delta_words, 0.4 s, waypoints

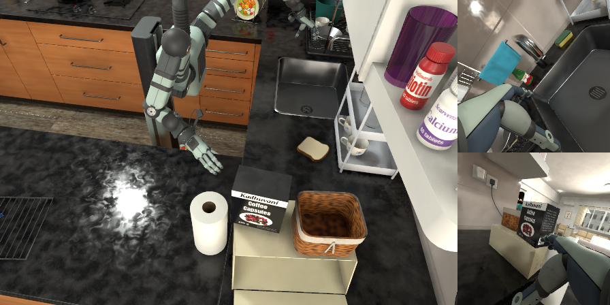R -21 820 695, 69 72 -7, 26 -34 -90, 81, tips 13 -31 89, 18 110 90, 3 110 91, -11 111 88. L 413 813 1518, 0 100 0, -99 0 15, 81, tips 13 10 103, 18 -89 104, 3 -89 105, -11 -90 102. Camera 995, 2 75 66, 100 -2 0

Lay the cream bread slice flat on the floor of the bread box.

R left 40 down 20 near 41 tipaway 7 cw 20 tipright 15t500500500i500500500m500500500r500500500 L left 1 tipaway 0
